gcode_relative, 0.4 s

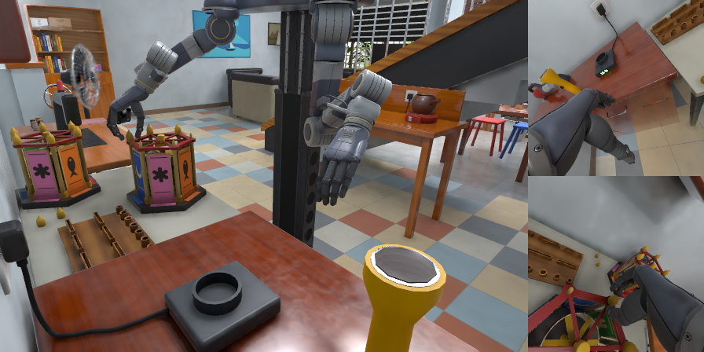R 481 -206 948, -1 -2 -100, 87 -50 0, 28, tips 15 25 124, 24 68 125, 7 69 126, -10 41 62, -22 40 56. L 350 379 893, 0 0 -100, -100 0 0, 96, tips 15 12 123, 21 -106 124, 4 -106 125, -13 -107 122, -28 -104 102. Base. Camera 969 647 1181, -74 -56 -37, -60 80 1

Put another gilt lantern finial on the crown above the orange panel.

T1 G91 G1 X4.0 Y-0.8 Z30.3 A0.0 B0.0 C0.0 S29.7
T1 M100 (index) 0.0 2.2 0.0
T1 M100 (middle) 0.0 0.9 0.0
T1 M100 (ring) 0.0 -0.1 1.5
T1 M100 (little) -0.3 -0.3 2.4
